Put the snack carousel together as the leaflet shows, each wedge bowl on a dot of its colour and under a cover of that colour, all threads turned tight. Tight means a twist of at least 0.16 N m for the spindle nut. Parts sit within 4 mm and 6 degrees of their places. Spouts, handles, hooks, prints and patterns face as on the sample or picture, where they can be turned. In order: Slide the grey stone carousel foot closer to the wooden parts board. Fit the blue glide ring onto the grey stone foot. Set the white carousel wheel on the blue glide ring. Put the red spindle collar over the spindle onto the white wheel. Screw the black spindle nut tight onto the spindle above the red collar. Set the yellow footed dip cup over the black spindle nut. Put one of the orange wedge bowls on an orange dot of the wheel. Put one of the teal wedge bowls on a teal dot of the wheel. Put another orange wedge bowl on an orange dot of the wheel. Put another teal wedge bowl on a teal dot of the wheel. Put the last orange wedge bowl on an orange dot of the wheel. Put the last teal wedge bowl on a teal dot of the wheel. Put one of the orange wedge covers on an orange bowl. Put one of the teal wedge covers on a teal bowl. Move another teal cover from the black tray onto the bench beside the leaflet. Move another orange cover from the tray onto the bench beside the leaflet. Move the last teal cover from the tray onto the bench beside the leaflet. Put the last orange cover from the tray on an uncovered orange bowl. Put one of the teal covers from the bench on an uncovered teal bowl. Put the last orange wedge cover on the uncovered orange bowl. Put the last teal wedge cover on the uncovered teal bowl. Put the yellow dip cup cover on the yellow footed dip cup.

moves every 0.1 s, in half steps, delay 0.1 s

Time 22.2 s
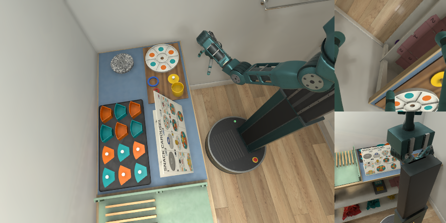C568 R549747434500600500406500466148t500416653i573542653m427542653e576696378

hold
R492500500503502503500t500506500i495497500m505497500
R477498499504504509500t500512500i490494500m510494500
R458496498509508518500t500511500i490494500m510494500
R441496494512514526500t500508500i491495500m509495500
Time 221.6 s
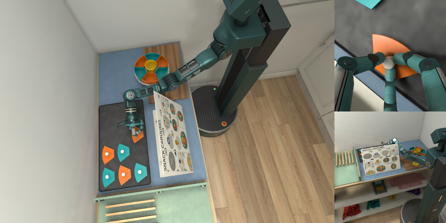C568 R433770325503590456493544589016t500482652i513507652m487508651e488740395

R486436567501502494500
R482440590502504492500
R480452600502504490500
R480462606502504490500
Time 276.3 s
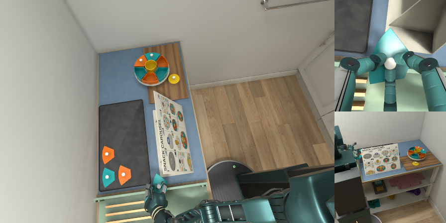C568 R475738247502582557597512480015t500485652i513508652m486508652e533744220

R610494471524520496500
R610498502522520496500
R605502534520518495500
R592508565517516492500
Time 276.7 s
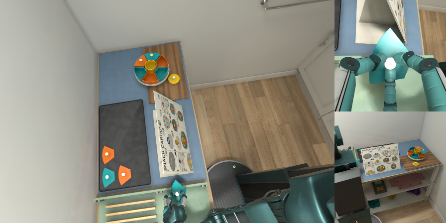C568 R498737241511572569594515470015t500485652i513508652m486508652e544751213

R578514584511514491500
R563522595507512490500
R551530598505510489500
R542540601503506488500t500507497i491494495m508496496
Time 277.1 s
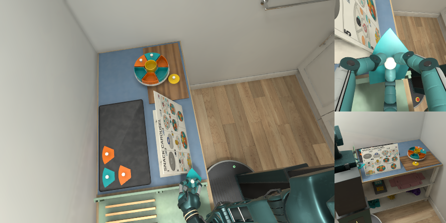C568 R515739257521565573592513462015t500485652i513508652m486508652e554758221

R534548599499504487500t500508497i490493494m509495496
R528554599493502490500i489493493m509495495
R522556600488498492500i489493493
R517554601480492496500t500509496i489493494
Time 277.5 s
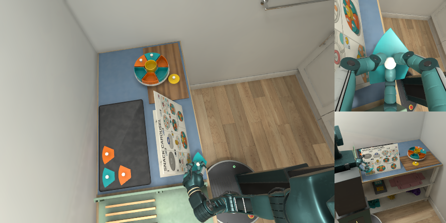C568 R523749278529564571591504459015t500484652i513508652m486508652e564763232

R515550596475488499500
R508542583470484504500
R502532567469480508500
R498520551470478510500
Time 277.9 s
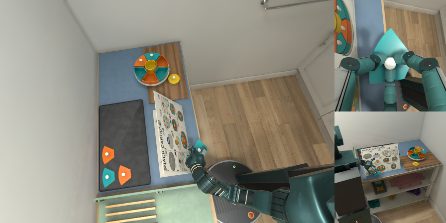C568 R526760298526575561594496465015t500484652i513508652m486508651e569765241

R497514539470476512500i490492494m509495496
R496510528470476517500t500507497i491493495m507496497
R494510521474476518500t500506497i493494496m505497498
R492510514476474520500i493494496
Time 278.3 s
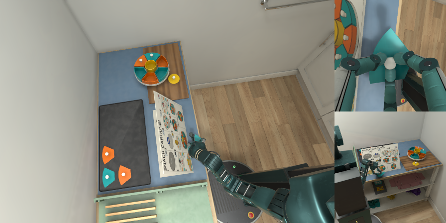C568 R525764306510588546598499481015t500484652i513508652m486508652e569763250

R491512510478474521500i493494496
R494516507485480517500i493494496
R495516503490486512500i493494496
R498512499i493494496
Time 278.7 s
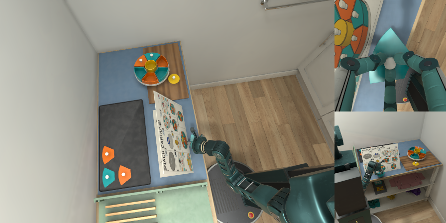C568 R523767309491594532599510498015t500484652i513508652m486508652e573763255

Ri493494496
Ri493494496m506496497
Ri493494496
R500500500499500502500i493494496
R502506501500498506500i493494496
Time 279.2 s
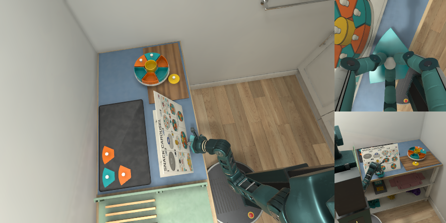C568 R522768308488595530599513500015t500484652i513508652m486508652e574763255

R504512501500498508500i493494496
R502514499500500506500i493494496
R501514498i493494496
R500510500i493494496
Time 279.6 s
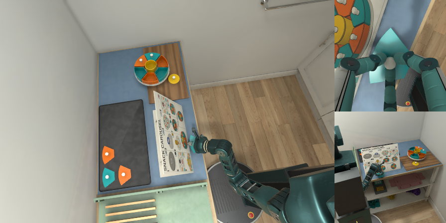C568 R523770308483594530599517501015t500484652i513508652m486508652e577765252

Ri493494496
Ri493494496
Ri493494496
Rt500505498i495495497m505497498
Rt500502499i498498499m502499499
Rt500499500i501500500m499500500
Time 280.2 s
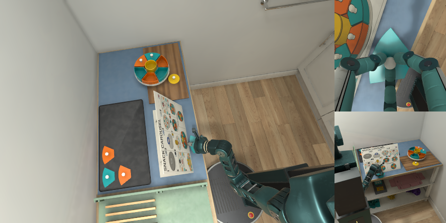C568 R523771308483594530598517501015t500484652i513508652m486508652e578765252

Rt500499500m499501500
R500500500t500498500i501501500m498501500
R500498500t500498500i502501500m498501500
R501494498t500496500i503502500m496502500
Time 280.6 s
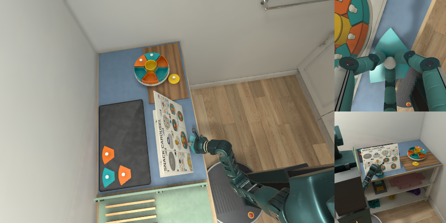C568 R523771308483594530598517501019t500482653i515509652m484509652e578765252

R499482496i503502500
R495466495502500501500m498501500
R482438497504504501500i502501500
R466414501506508502500t500498500i503501500m498501500
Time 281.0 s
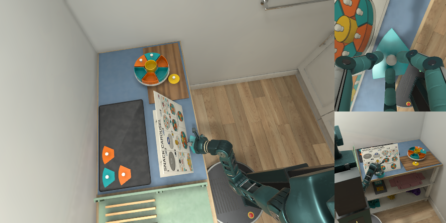C568 R522766308483594531598518501026t500478653i518510652m481511652e576764253

R451402505510510503500
R444402507511512505500
R440402506513512506500
R441402504514512508500
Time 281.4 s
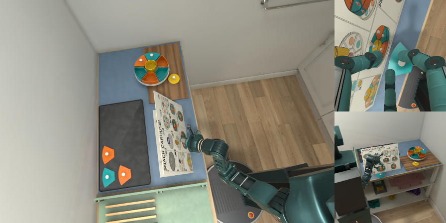C568 R512746309483591538598521494031t500477653i520512652m479512652e562757263

R439402502514512508500
R440402500514514510500
R440402498514514510500
R441402496514512510500
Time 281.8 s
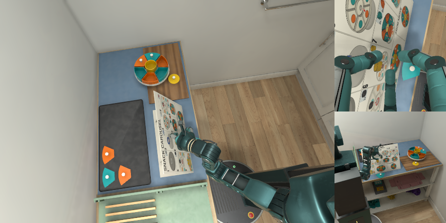C568 R499726310482585549595528487031t500476653i521512652m479512652e545746268

R441402494512510508500
R443402490510510507500
R442402484509508505500
R440402479506506502500
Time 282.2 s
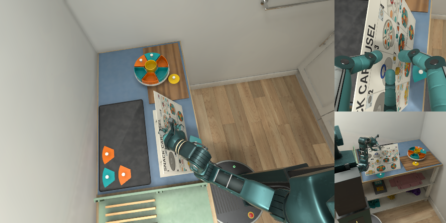C568 R487705308482580557592534482031t500476653i521512652m479512652e529731267

R435412471501504496500
R428426461498502493500
R417456449493498490500
R411488441491494489500
